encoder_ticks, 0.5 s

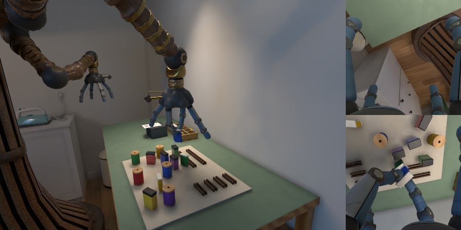R joints 95 98 -124 105 96 -52 -11, 434 -663 175, 5 10 -99, 96 26 7, 10, tips 0 -14 179, 126 0 172, 0 15 179, -132 0 169. L joints -85 57 95 137 -63 -110 41, 447 139 252, 0 0 -100, 0 -100 0, 195, tips 0 110 179, 110 0 179, 0 -110 179, -110 0 179. Torso joints 458. Base. Camera -55 -1157 409, 67 70 -24, 71 -70 -5
3131,3159,642,3238,3137,1455,1918,10,0,-14,179,126,0,172,0,15,179,-132,0,169,1085,2701,3128,3602,1329,796,2519,195,0,110,179,110,0,179,0,-110,179,-110,0,179,458,0,0,2048

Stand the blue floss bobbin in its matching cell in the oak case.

3043,3168,638,3289,3050,1461,1849,0,0,-9,176,124,0,173,0,7,175,-134,0,168,1086,2702,3126,3603,1327,795,2518,195,0,110,179,110,0,179,0,-110,179,-110,0,179,457,0,0,2048
